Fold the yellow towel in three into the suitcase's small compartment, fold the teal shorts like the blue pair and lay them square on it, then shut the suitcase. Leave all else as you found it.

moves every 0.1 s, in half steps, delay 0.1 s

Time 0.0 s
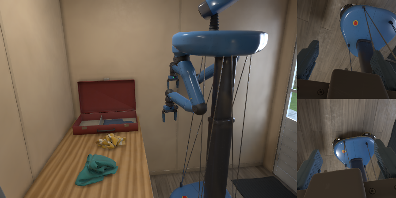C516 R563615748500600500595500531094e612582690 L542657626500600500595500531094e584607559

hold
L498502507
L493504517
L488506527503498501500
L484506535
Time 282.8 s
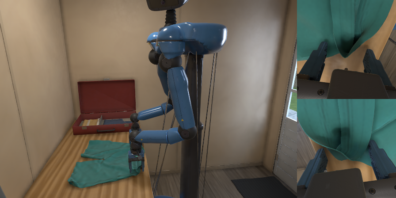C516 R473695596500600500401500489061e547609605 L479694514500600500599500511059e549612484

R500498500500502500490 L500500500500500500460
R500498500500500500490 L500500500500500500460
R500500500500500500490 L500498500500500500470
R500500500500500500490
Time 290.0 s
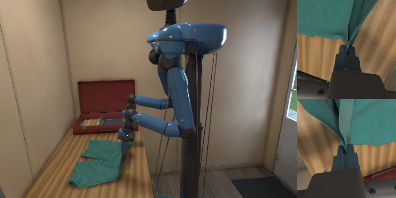C516 R452655597473596497404473490004e546610603 L457655512472596497595528510003e547613487

R489488499 L489488499
L498496501
hold
hold
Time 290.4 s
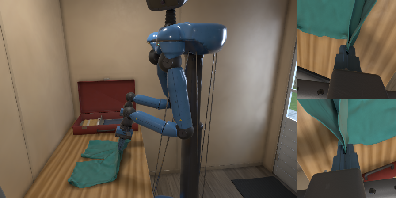C516 R449653596471596496405471490004e545610602 L455653511471596497595530510003e546613487

hold
hold
hold
hold
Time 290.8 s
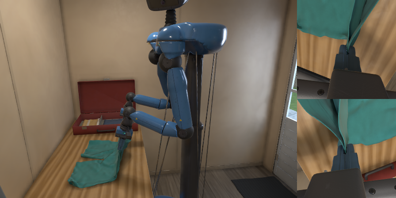C516 R450653596471596496405471490004e545610602 L455653512471596497595530510003e546613487

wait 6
R505504503 L504504501
R511512503501500502500 L511512501499500503500
R518518505 L518518498499502503500
R523522505499502503500 L525522498499502503500
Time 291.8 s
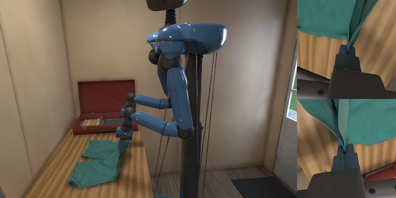C516 R451655597470595497405470490004e549609602 L456655512470595497595530510003e549612486

R525526506499504503500 L525526500499502503500
R525526506499504503500 L525526500497502503500
R525526506499502504500 L525526500497502503500
R525526506 L525528498499502503500
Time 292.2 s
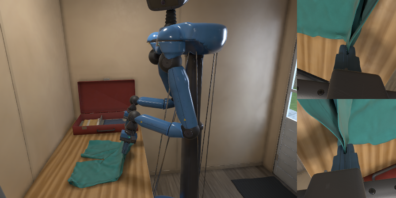C516 R457661598468595496406468492004e556605601 L462661512468595496594532508003e554610482

R525526506501502502500 L525526498499502503500
R523524507499504503500 L523524499499504503500
R519520506 L521520499
R514514504501500502500 L515514499
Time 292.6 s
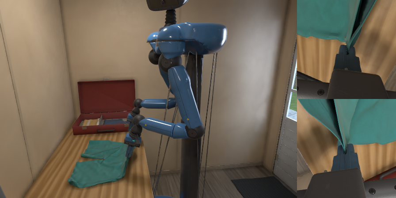C516 R462667599467594496406466494004e561602599 L467667512466594496594534506003e559608478

R506506504 L508508498498500501500
hold
R499498503
hold
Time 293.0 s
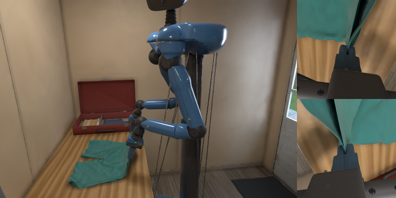C516 R463668600466594496406466494004e562602599 L468668512466594496594534505003e559608477

hold
hold
R505504503 L506506498
R511512503502502499500 L510512499
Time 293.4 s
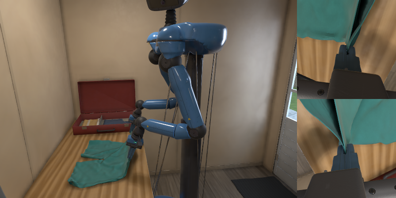C516 R464669600466594496406466494004e563602599 L469669512466594496594534505003e559608476

R518522503 L518520498499500498500
R524528503501500497500 L525528498
R528532501501500497500 L527534499499500496500
R528536503501502497500 L530538501
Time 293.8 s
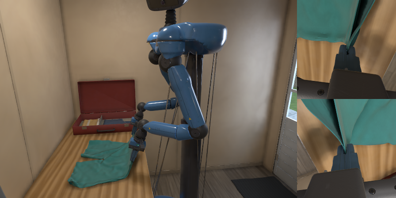C516 R469675600467594497406467494004e565600599 L474675512467594496594533505003e560606474

R528536503501502496500 L530538501501498496500
R530536503501500496500 L530536501501498496500
R529538505501500496500 L530538501500500494500
R529538505501500496500 L530538501500500494500
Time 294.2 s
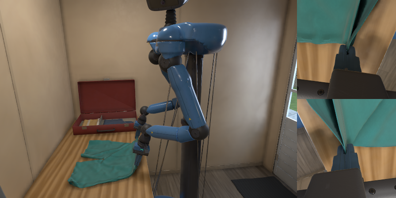C516 R475683600470595497405470495004e567599598 L480683513471595497595530506003e560606470

R528536503502500493500 L530538501500500494500
R528536503502500493500 L530540501499500492500
R527536504502500493500 L528538501499500492500
R525534505502500493500 L524534503500500494500
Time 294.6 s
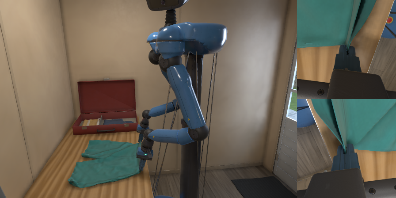C516 R482691601475597497403475495004e567598597 L486692513475597497597525506003e559606468

R518526505 L519526500501500496500
R514518504501500496500 L513518500501500496500
R508510504 L508510499
hold
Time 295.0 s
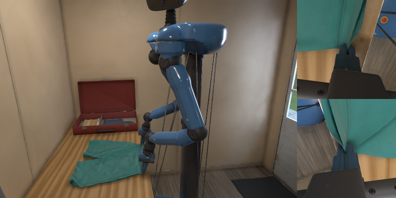C516 R485696601478597498403478494004e567599595 L489696514478597498597522506003e558606467

R501500502502500499490
hold
hold
hold
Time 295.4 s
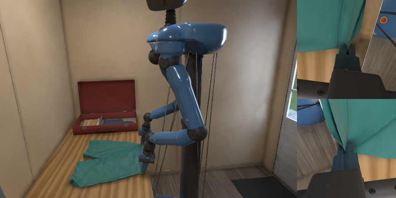C516 R485696601477597498403477494004e567599596 L489696514478597498597522506003e558606467

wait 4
R500500500500500500500
hold
hold
hold
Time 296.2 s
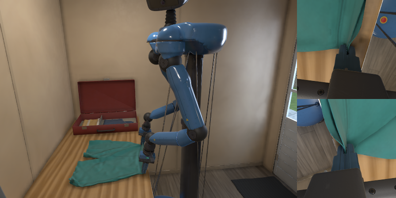C516 R485696601477597498403477494004e567599597 L489696514478597498597522506003e558606467

R501500502499500498530
hold
hold
hold
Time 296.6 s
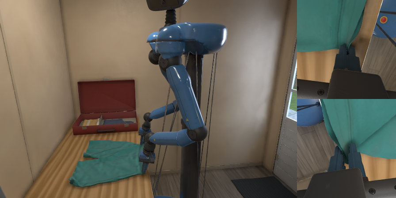C516 R485696601478597498403477494027e567599595 L489696513478597497597522506003e558606467

hold
hold
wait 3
R502500499501500497500
R506502498502500493500
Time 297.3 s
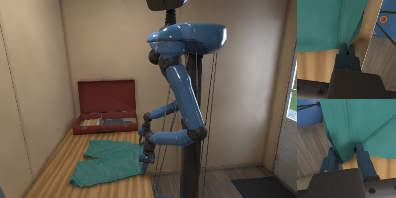C516 R485696601478598498403478494034e567599596 L489696513478598497597522506003e558606467

R508502499501500491500
R512500498501500489500
R514496498501500485500
R515492499501500483500
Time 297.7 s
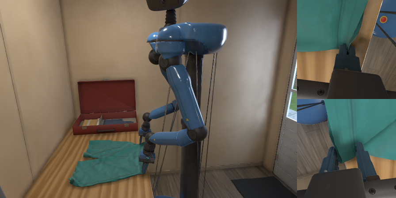C516 R487696601486599499401485494034e565600600 L489696514478598497597522506003e558606467

R514476504501500483500
R512458504501498483500
R497450503501494491500
R478448505501490497500
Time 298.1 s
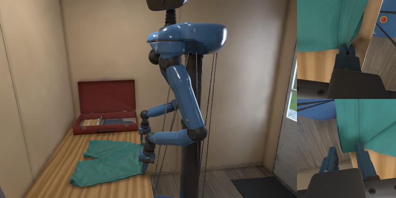C516 R489689601498600499400498493034e565600599 L489696514478598497597522506003e558606467

R464446506500488500500
R453446505501488502500
R449448506501488502500
R447448507499490503500
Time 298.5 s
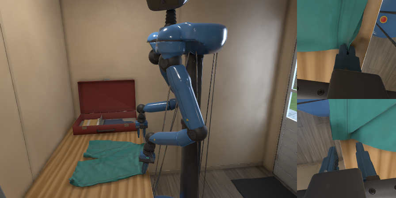C516 R481677603497600500401497484034e560603598 L489696514478597497597522506003e558606467

R450450508499490503500
R453454509501490502500
R453454511501490502500
R452454514501490502500
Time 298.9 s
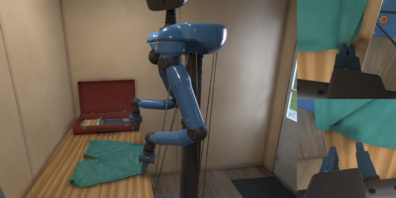C516 R470666604495600499403495476034e551608597 L489696513478598497597522506003e558606467

R452456514501490502500
R449458512501490502500
R452462514501490502500
R454466515500490500500
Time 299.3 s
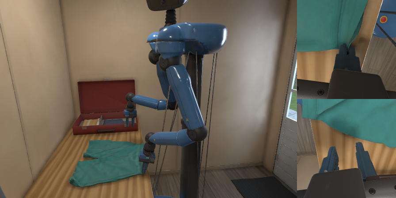C516 R459656607494600499405494468034e539612597 L489696514478598497597522506003e558606467

R458470514500492500500
R464474512501494502500
R470478510501494502500
R475482508
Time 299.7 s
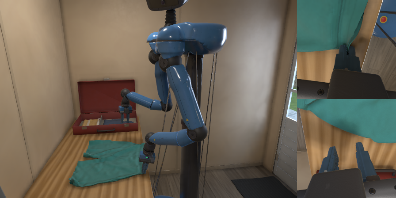C516 R450650610493600499407493463034e529614598 L489696514478598497597522506003e558606467

R481486506502496499500
R485490505
hold
hold
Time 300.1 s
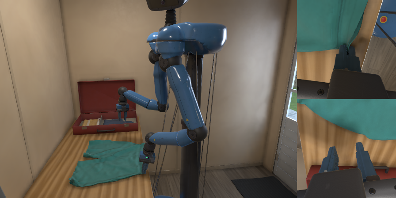C516 R446647612493600499408494460034e524615599 L489696514478598497597522506003e558606467

R500500500
hold
R497498499500500500527
R486496496501496502500
R470492493501490502500
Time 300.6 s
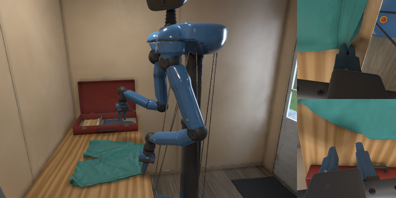C516 R445647611493600500409493459034e523615599 L489696514478597497597522506003e558606467

R452488488501486502500
R436484483501482502500
R424482479501478504500
R417480477502474506500
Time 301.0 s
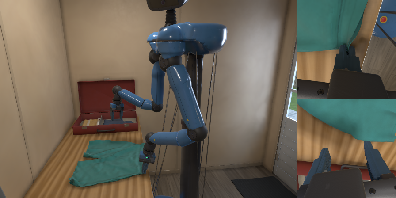C516 R431644608491600499416492447061e510615601 L489696514478597497597522506003e558606467

R415478477503474503500
R415478477503474503500
R415478477502476506500
R415478477502476506500
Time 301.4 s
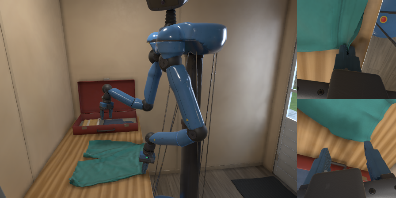C516 R412639603488599499428491431061e492612601 L489696513478598497597522506003e558606467

R417478477501474504500
R416478475501474504500
R415480477502476506500
R417480477502476506500
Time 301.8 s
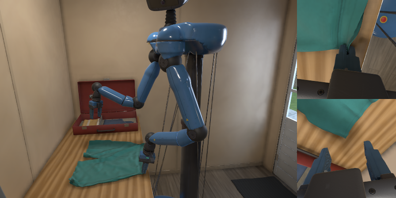C516 R393634597486599498443490418061e475606600 L489696514478598497597522506003e558606467

R424480479501476504500
R431480481501478504500
R447486486501484504500
R465490490501490504500
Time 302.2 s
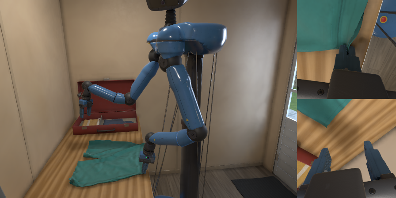C516 R377631593484599497457490410061e462599598 L489696513478598497597522506003e558606467

R484494495
hold
R502500499500500500500
hold
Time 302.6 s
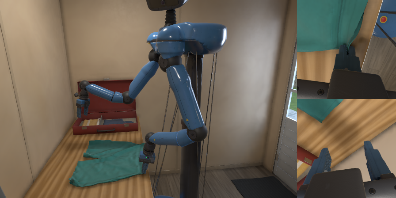C516 R375630592483598497459490409061e461598598 L489696514478598497597522506003e558606467

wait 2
L498500501 B500500502
L498500501499502498500 B500499503
L498500501 B499499504
L496500501500502500500 B499499506
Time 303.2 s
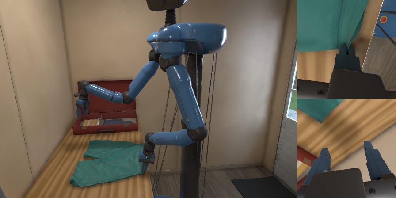C516 R375630592483598497460490409061e461598598 L489696513479598497598521506003e558606469

L495500504 B499499507
L494500502500504500500 B499498508
L492500502500506500500 B498498509
L490500503 B498498510
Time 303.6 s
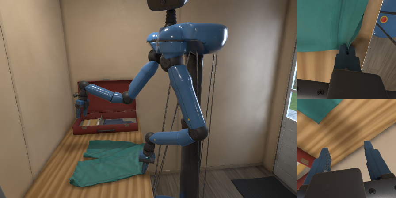C516 R375630588483598496462490408061e460598596 L489696513479598497597522506003e561607471

L491500505498504501500 B498498511
L493500504498506501500 B498498512
L490500503500506500500 B498498513
L489500504502506499500 B498497515
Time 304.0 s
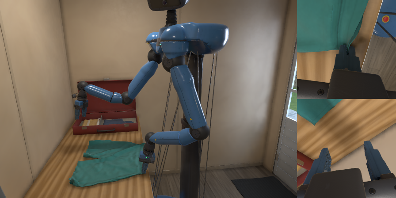C516 R374630584483598496465490407061e459598594 L489696514478598497597522506003e563607474

L489498506500506500500 B498497516
L487498506500506500500 B498497516
L487500506500506500500 B498497517
L487500504500508500500 B497496518
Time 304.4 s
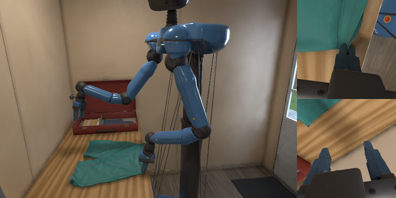C516 R373630577483598495470490405061e458598592 L489696514478598497597522506003e566608479

L487500504500508500500 B497496519
L485500507500508500500 B497496519
L484500508500508500500 B497496520
L484500508500508500500 B497496521
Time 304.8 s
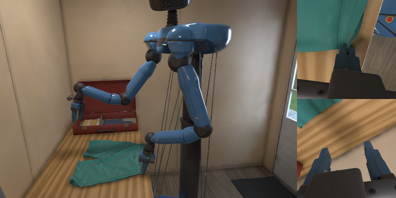C516 R373630569484598494476490404061e456598589 L489696514478598497597522506003e570609485

L485500507500508500500 B497496522
L484500508500510500500 B496496522
L484500508500510500500 B496496523
L484500508500508500500 B497495523
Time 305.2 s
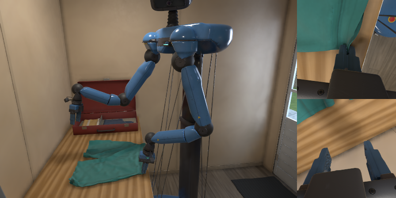C516 R373630559484599493482490402061e455598585 L489696514478598497597522505003e573610490

L484500508500508500500 B497495523
L482500508500510500500 B496495523
L482498508500510500500 B496496524
L482498508500510500500 B497495524
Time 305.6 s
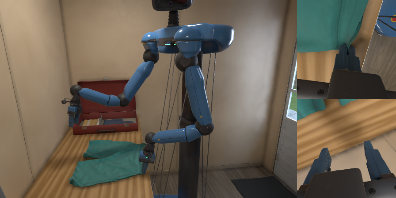C516 R374630549485599492490490401061e454598581 L489696514478598497597522506003e575612496

L482500508500510500500 B497495524
L482500508500510500500 B496495524
L482500508500510500500 B496496524
L482500508500510500500 B496496524
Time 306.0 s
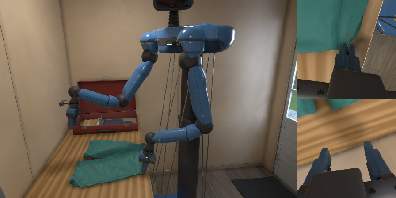C516 R376630539485599491497490401061e453598576 L489696514478598497597522505003e577613502

L484500508500510500500 B497495524
L484500508500510500500 B497495524
L482500508500508500500 B496495524
R498500501 L482500508499508498500 B496496523
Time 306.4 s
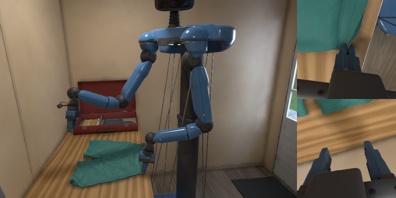C516 R379630529486598490505490401061e453598572 L489696514478597497597522505003e578613508

L484500508500510500500 B497496523
L484500508500510500500 B497496522
L485500505500508500500 B497495522
L485498505500508500500 B497496521
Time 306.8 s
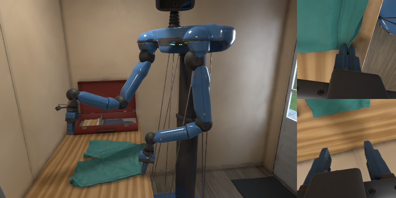C516 R382630519487598489512490401061e453597568 L489696514478598497597522505003e578614512

L484498508500508500500 B497496521
L484500508500508500500 B497496520
L485500507500508500500 B497496519
L485500507500508500500 B497497518
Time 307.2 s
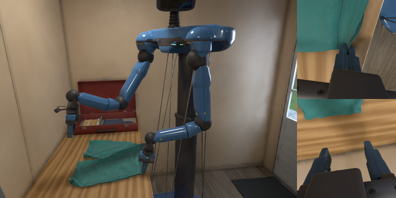C516 R385630511488598488518490402061e453597564 L489696514478598497597522506003e578615516

L487500506500508500500 B497497518
L489500506500506500500 B497497517
L489500504500506500500 B497497516
L489500504500506500500 B498497515
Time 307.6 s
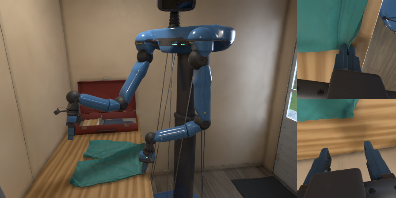C516 R389630504488598487523490403061e453597561 L489696514478598497597522506003e578615520

L489500506500506500500 B498497514
L491500505500506500500 B498497513
L492500502500504500500 B498498512
L492500502500504500500 B499498511
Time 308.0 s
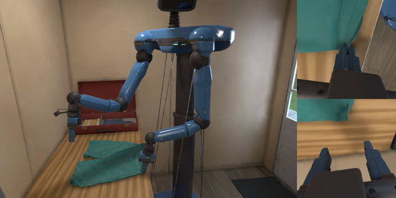C516 R392630499489598487527490404061e454597559 L489696514478597497597522506003e578615523

L492500502500504500500 B499498509
L494500502500504500500 B499498508
L494498502 B499499507
L494498502500502500500 B499499506
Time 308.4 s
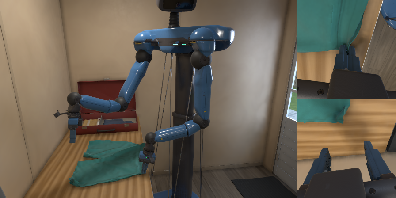C516 R394630496489598486530490405061e454598557 L489696514478597497597522506003e578615524

L496500501 B499499505
L498500501500502500500 B499499504
hold
B500500501
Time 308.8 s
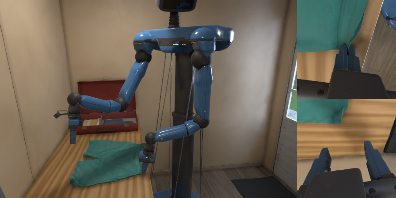C516 R395630494490598486532490406061e454598556 L489696514478597497597522506003e578615525

hold
L500500500
hold
hold
